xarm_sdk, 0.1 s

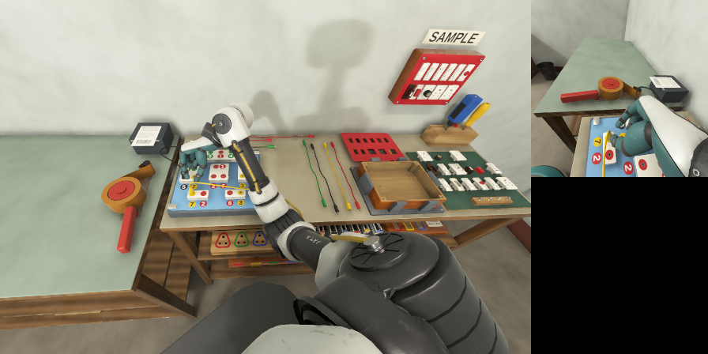R 514 -133 114, -25 42 -88, 86 52 0, 5, tips 15 32 124, 16 61 125, 6 44 74, -10 41 66, -22 39 59. Base. Head -38 46. Camera 96 -52 578, 48 -42 -77, -61 -79 5
arm.set_servo_cartesian([513.5, -133.2, 114.4, 179.8, -28.9, 121.2])
arm.set_gripper_position(46)
arm.move_thumb(14.7, 32.5, 124.4)
arm.move_index(15.6, 61.5, 125.2)
arm.move_middle(6.3, 43.8, 73.8)
arm.move_ring(-9.9, 40.6, 65.6)
arm.move_little(-21.8, 39.4, 59.2)
base.move(0.0, 0.0, 0.0)
head.move(-37.9, 46.2)

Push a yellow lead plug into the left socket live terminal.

arm.set_servo_cartesian([505.6, -156.5, 154.3, 180.8, -27.1, 118.8])
arm.move_thumb(15.3, 32.3, 124.0)
arm.move_index(15.3, 61.1, 125.4)
arm.move_middle(6.3, 43.1, 74.3)
arm.move_ring(-10.0, 40.5, 65.8)
arm.move_little(-21.0, 39.1, 59.2)
